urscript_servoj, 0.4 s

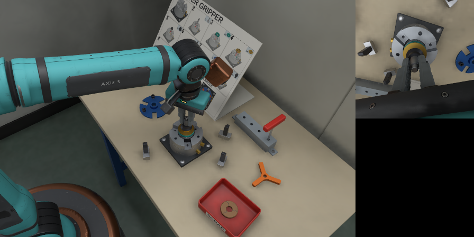R joints 3 -6 107 0 79 -42, 590 -26 130, 0 -1 -100, -63 77 -1, 15. Camera 324 -507 840, 27 55 -79, 90 -44 0
servoj([0.0470, -0.1105, 1.8727, -0.0060, 1.3739, -0.7304])
rq_move(220)

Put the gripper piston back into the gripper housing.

servoj([0.0467, -0.1037, 1.9216, -0.0062, 1.3183, -0.7297])
rq_move(255)
